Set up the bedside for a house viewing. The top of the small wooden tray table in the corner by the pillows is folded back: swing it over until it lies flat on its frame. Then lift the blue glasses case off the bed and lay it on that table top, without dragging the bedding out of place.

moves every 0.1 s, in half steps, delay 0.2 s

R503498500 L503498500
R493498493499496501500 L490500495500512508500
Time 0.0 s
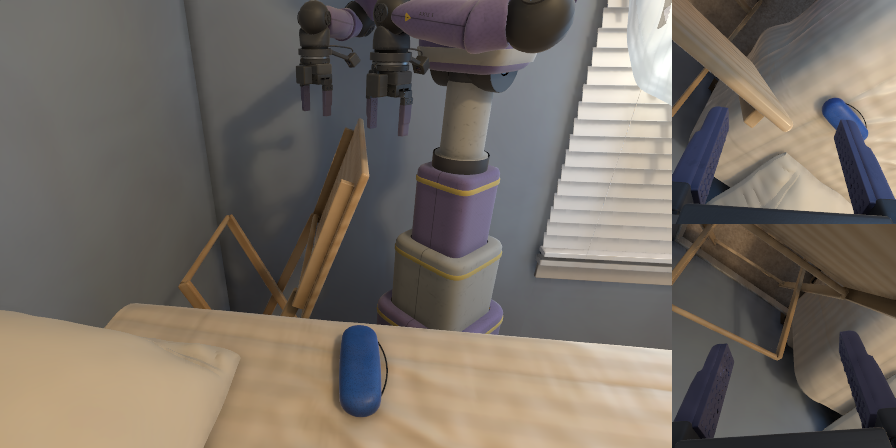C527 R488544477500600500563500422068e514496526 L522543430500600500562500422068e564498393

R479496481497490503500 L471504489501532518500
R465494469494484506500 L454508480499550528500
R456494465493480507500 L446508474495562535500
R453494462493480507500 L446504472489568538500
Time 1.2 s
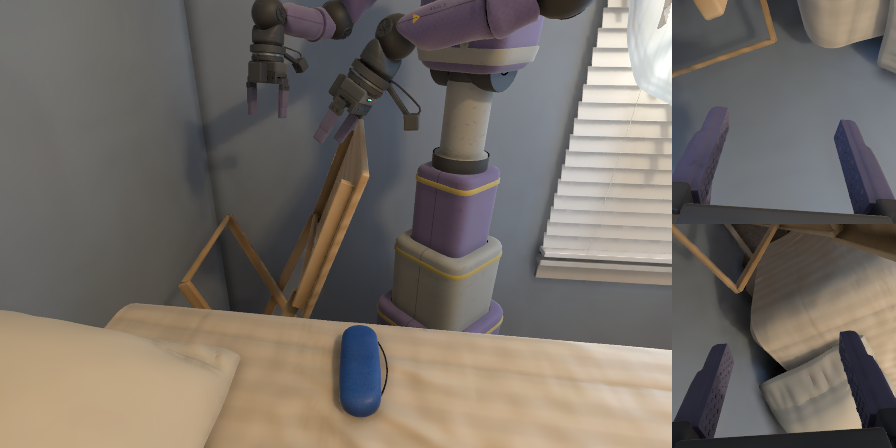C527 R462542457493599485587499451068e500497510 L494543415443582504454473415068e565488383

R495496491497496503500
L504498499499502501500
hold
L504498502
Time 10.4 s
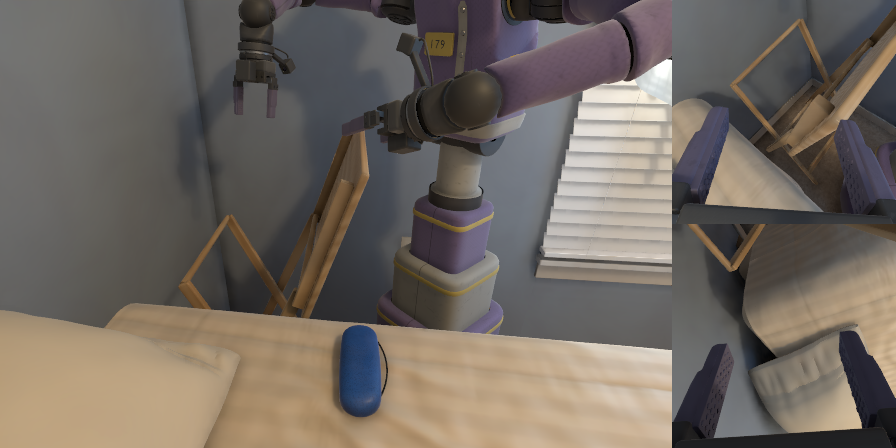C527 R458541453492598482590500456068e482479512 L509538402439538570579528554068e590498366

R503498500
hold
Re499500496 L501498501e497506500
Re499506496 Le499510499
R503496500e500510497 L503496500e500510497
Re499514499 L503496500e500510497
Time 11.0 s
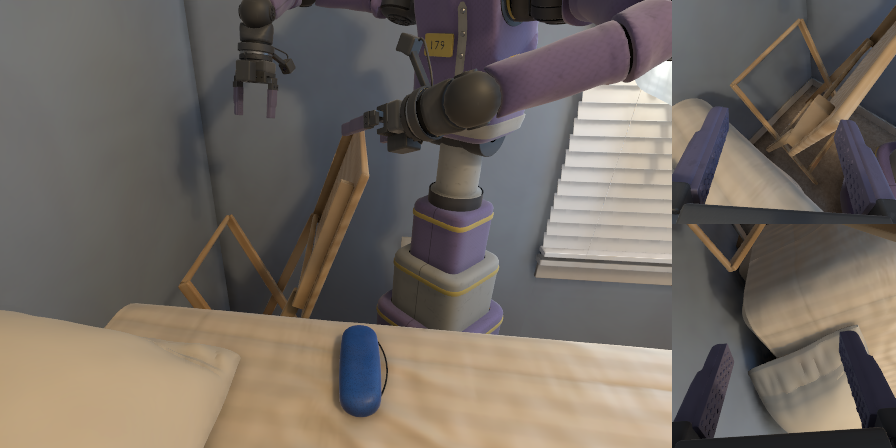C527 R458541453492598482590500457068e482479512 L509538403439538570580528554068e590498366

Re499516499 Le500512497
Re499518499 Le500512497
R503498503e500520500 Le500514497
Re500522500 Le500516497
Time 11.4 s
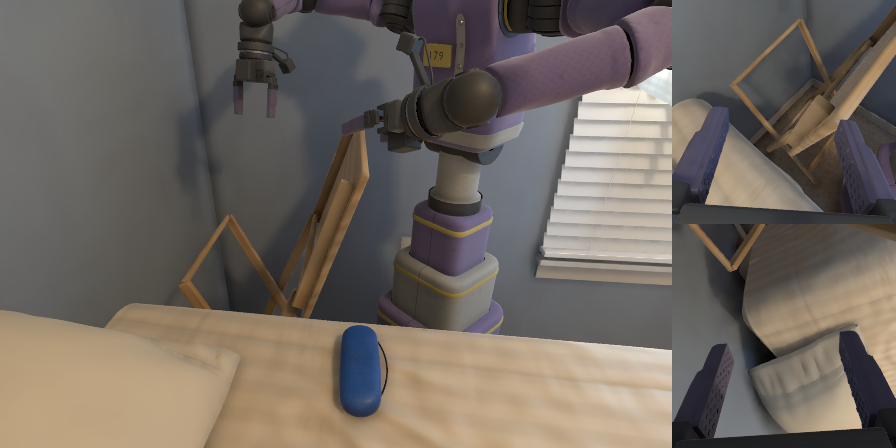C527 R458541453492598482590500457068e482482513 L509538402439538570579528554068e591500366

Re500524497 Le500518497
Re499526496 Le502520496
Re499528496 Le502524496
Re499530496 Le502526496
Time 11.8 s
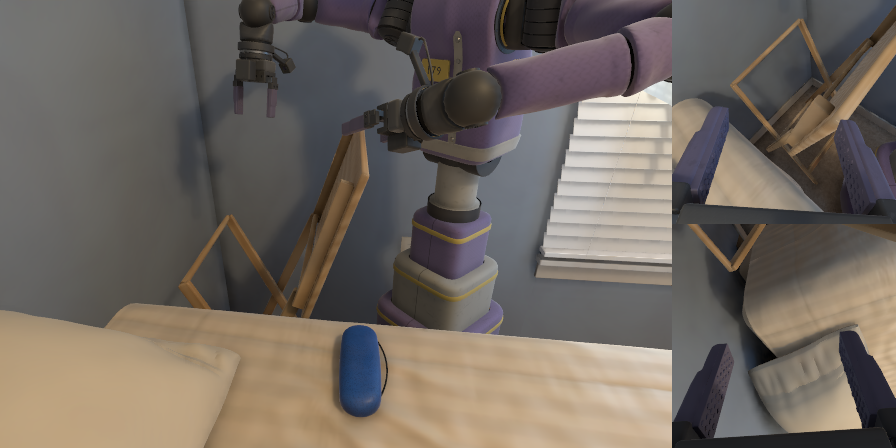C527 R458541453492598482590500457068e482488514 L509538402439538570579528554068e592503365

Re499532496 L501496501e500526497
Re497532494 Le500526497
R503498500e496530493 Le500526497
Re497526491 Le500524497
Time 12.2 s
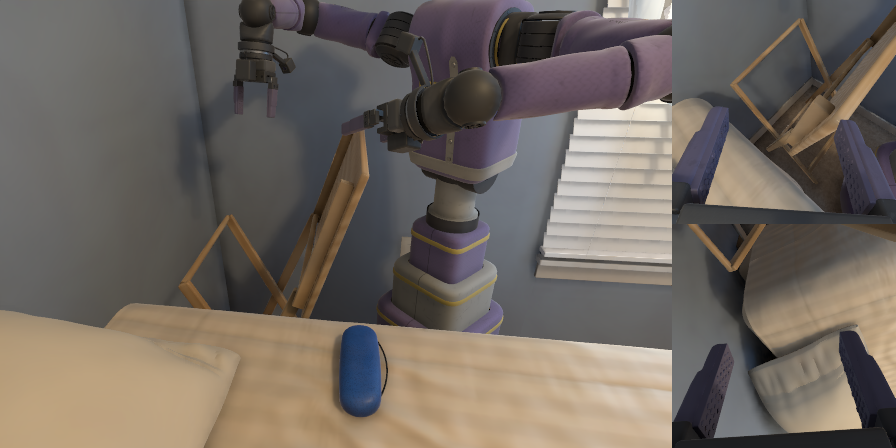C527 R458541453492598482590500457068e483495514 L509538402439538570579528554068e593509364

Re497526491 Le499526499
Re497528491 Le497528497
Re496528490 Le497528497
Re496528490 Le497528497
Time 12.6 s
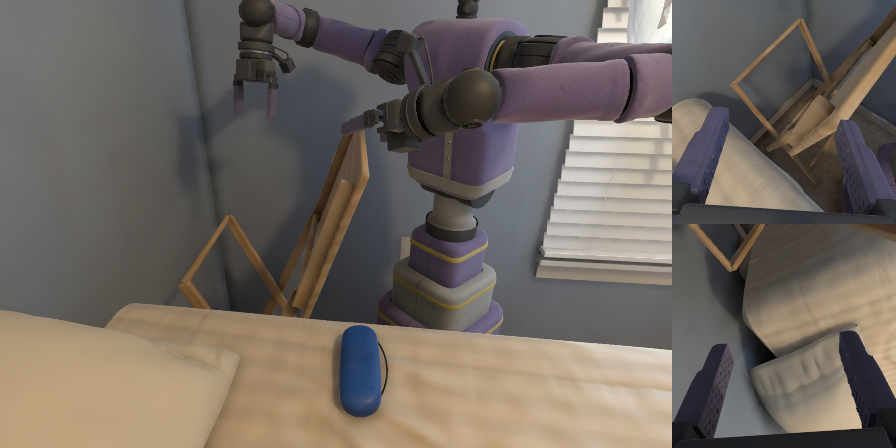C527 R458541453492598482590500457068e482501514 L509537402439538570579528554068e594514364

Re496526490 Le496526498
Re497524489 Le494526497
Re496526487 Le494528497
Re496526487 Le494530497
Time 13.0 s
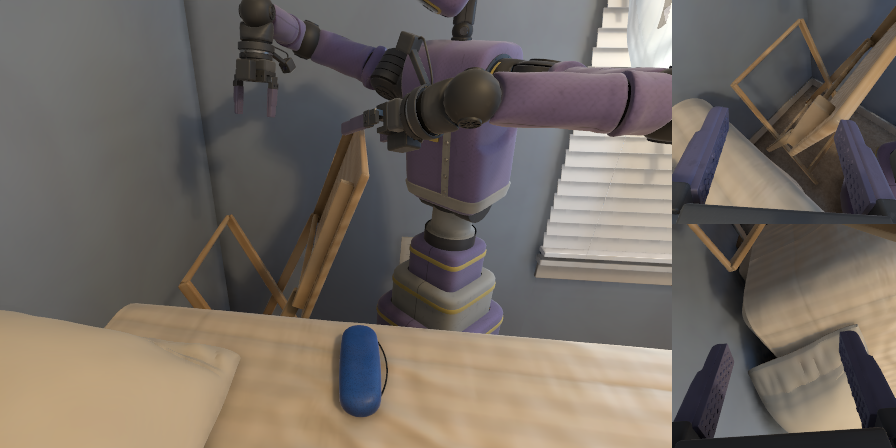C527 R458541453492598482590500457068e482508513 L509537402439538570579528554068e594520363

Re496524487 Le494528497
Re496524487 L504500502e493526498
R503500500e496522487 Le492524497
Re496518487 Le492522497
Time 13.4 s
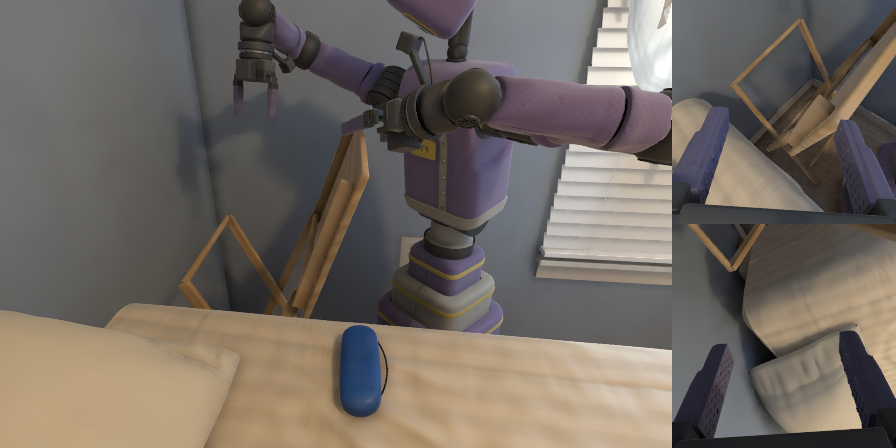C527 R458541453492598482590500457068e482513511 L509537402439538570579528554068e594526363

Re497514489 L501500501e492516497
Re499512490 L501500501e492514497
Le493510498
R503502500
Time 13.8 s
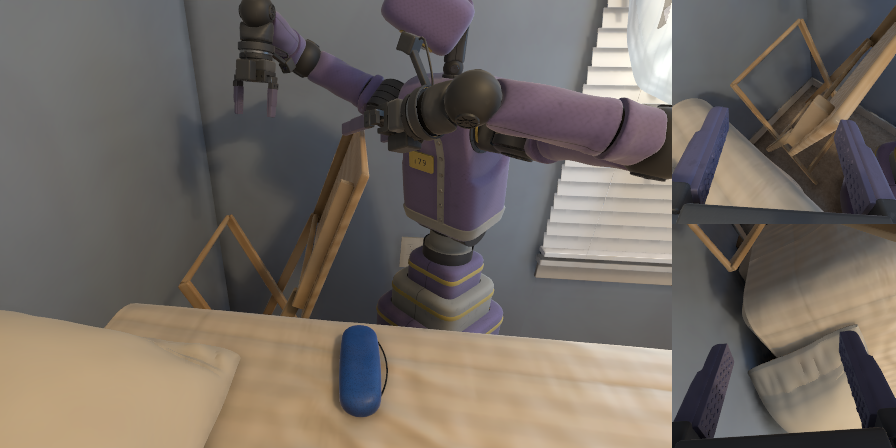C527 R458541453492598482590500457068e481518509 L509538402439538570579528554068e593531363

Re497506494 Le493508498
hold
R501500501
hold
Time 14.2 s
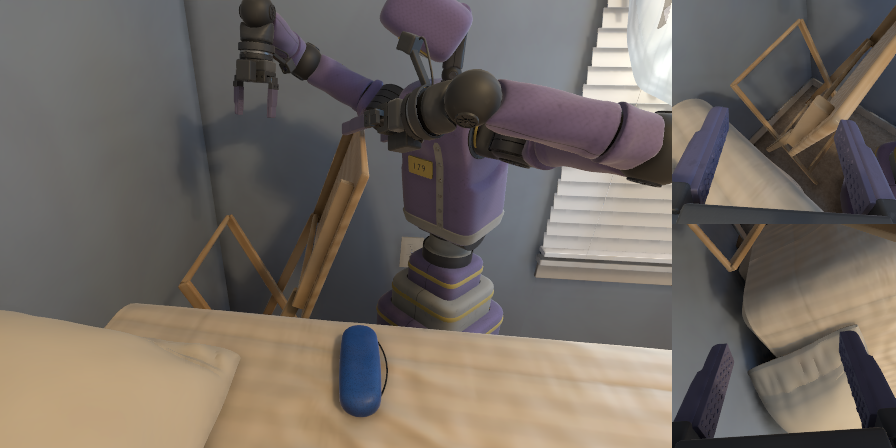C527 R458541453492598482590500457068e481519508 L509538402439538570579528554068e593532363

hold
L509528497506504503500
L514558495510508507500
L516578499512510510500
L515588507515512510496
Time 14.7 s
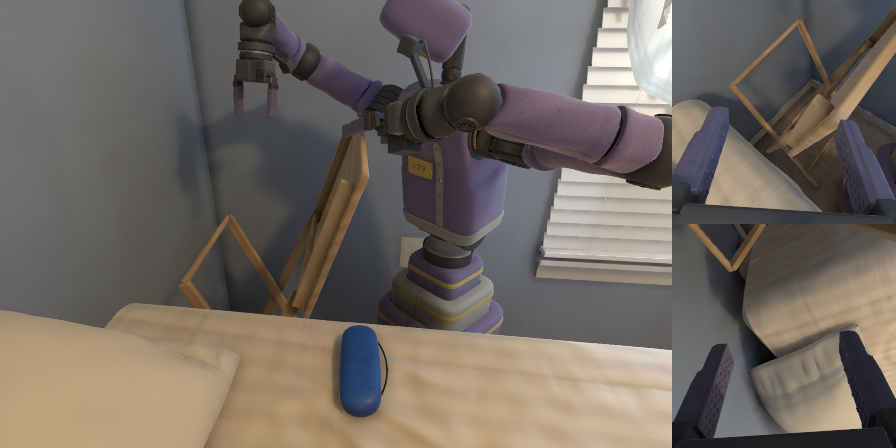C527 R458541453492598482590500457068e481519508 L510540402440536571580528553068e593534362

L511588520515514510500
L505580531515514510495
L497566541515514510500
L493552548514512512500e456540497
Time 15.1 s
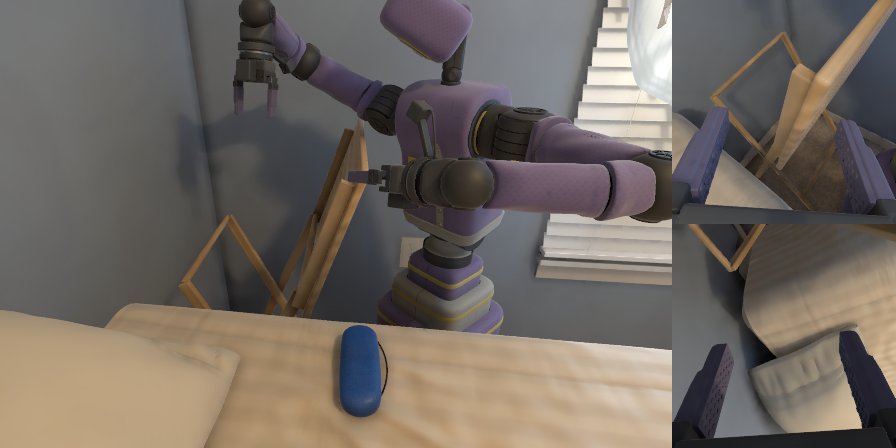C527 R458541453492598482590500457068e481519508 L512559404444523580582528549065e595545362

L489536549511510509500e455534499
L486524546508508506500e456528500
L485514542
L482508536
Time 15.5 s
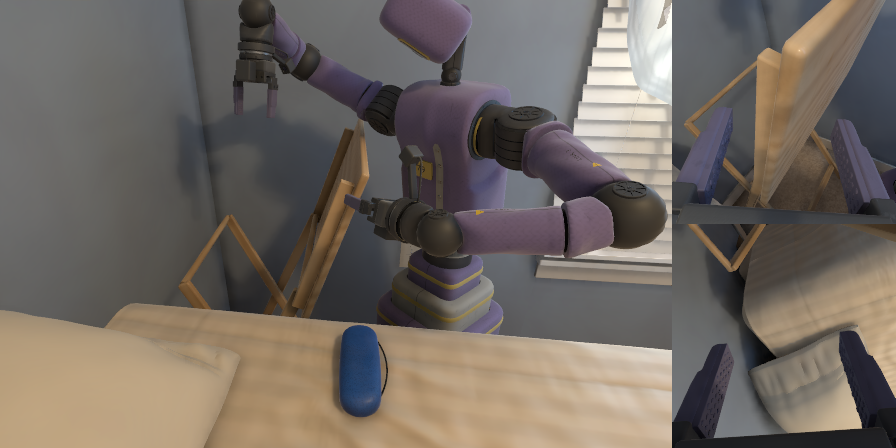C527 R458541453492598482590500457068e481520508 L510571414451509587584530545063e588554361

L481502529501500501500
L478498521504502502496
L476498509508502503500
L473500504513502502491
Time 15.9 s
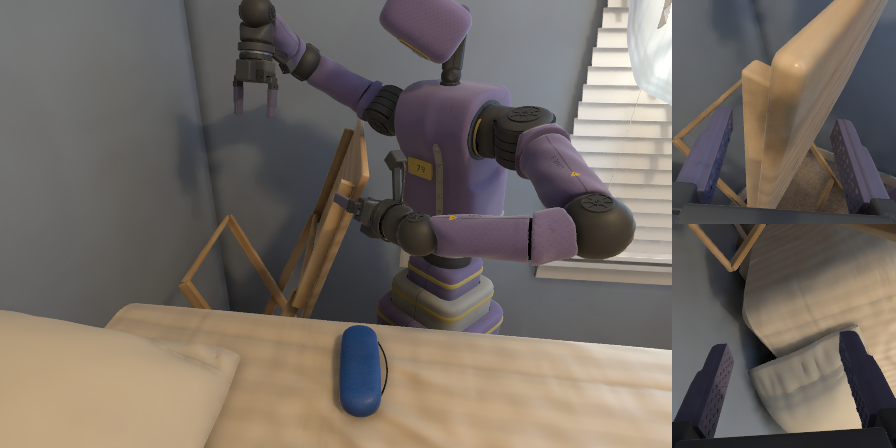C527 R458541453492598482590500457068e481520508 L506573422453506588585530544063e580557362

L465500503516502493500
L453502503516502488494
L448508503519500485500
R501500501 L449514501522498485496
